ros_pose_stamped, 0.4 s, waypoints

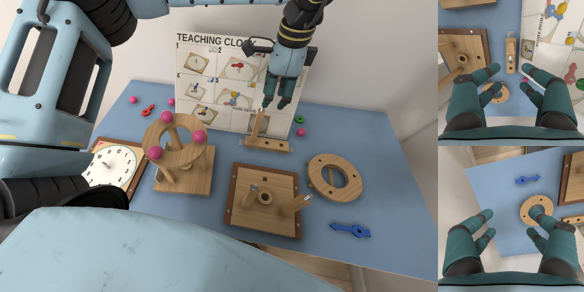R 353 -358 243, 0 0 -100, 0 100 0, 55, tips 19 -36 131, 19 36 131, -19 36 131, -19 -36 131. L 471 16 222, 0 -1 -100, 98 17 0, 32, tips 19 24 131, 19 -24 131, -19 -24 131, -19 24 131. Head 21 58. Camera 117 23 517, 49 19 -85, 36 -93 0
right_pose: {position: {x: 0.3533, y: -0.3579, z: 0.2431}, orientation: {x: 0.001, y: -1.000, z: -0.001, w: 0.001}}
right_gripper: {position: 0.0555}
right_thumb: {thumb_x: 0.0186, thumb_y: -0.0360, thumb_z: 0.1310}
right_index: {index_x: 0.0186, index_y: 0.0357, index_z: 0.1311}
right_middle: {middle_x: -0.0186, middle_y: 0.0357, middle_z: 0.1311}
right_ring: {ring_x: -0.0186, ring_y: -0.0357, ring_z: 0.1311}
left_pose: {position: {x: 0.4709, y: 0.0157, z: 0.2223}, orientation: {x: 0.642, y: 0.766, z: -0.003, w: 0.005}}
left_gripper: {position: 0.0323}
left_thumb: {thumb_x: 0.0186, thumb_y: 0.0241, thumb_z: 0.1308}
left_index: {index_x: 0.0186, index_y: -0.0243, index_z: 0.1308}
left_middle: {middle_x: -0.0186, middle_y: -0.0236, middle_z: 0.1309}
left_ring: {ring_x: -0.0186, ring_y: 0.0236, ring_z: 0.1311}
head: {pan: 0.372, tilt: 1.014}

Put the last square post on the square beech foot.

right_pose: {position: {x: 0.3532, y: -0.3580, z: 0.2431}, orientation: {x: 0.000, y: -1.000, z: -0.001, w: 0.001}}
right_gripper: {position: 0.0552}
right_thumb: {thumb_x: 0.0186, thumb_y: -0.0360, thumb_z: 0.1306}
right_index: {index_x: 0.0186, index_y: 0.0355, index_z: 0.1314}
right_middle: {middle_x: -0.0186, middle_y: 0.0355, middle_z: 0.1314}
right_ring: {ring_x: -0.0186, ring_y: -0.0355, ring_z: 0.1314}
left_pose: {position: {x: 0.4704, y: 0.0161, z: 0.1396}, orientation: {x: 0.639, y: 0.769, z: -0.001, w: 0.000}}
left_gripper: {position: 0.0324}
left_index: {index_x: 0.0186, index_y: -0.0244, index_z: 0.1308}
left_middle: {middle_x: -0.0186, middle_y: -0.0239, middle_z: 0.1310}
left_ring: {ring_x: -0.0186, ring_y: 0.0239, ring_z: 0.1311}
